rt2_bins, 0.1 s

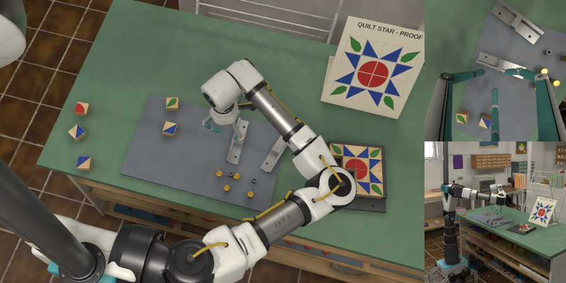R 521 -184 84, 14 -9 -99, -97 20 -15, 55, tips 0 -34 199, 30 17 199, -29 17 200. Base. Camera -72 -283 1333, 39 10 -91, 25 -97 0

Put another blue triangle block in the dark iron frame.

0 126 146 128 129 131 133 174 128 128 128 128 128 128 128 128 128 128 128 128
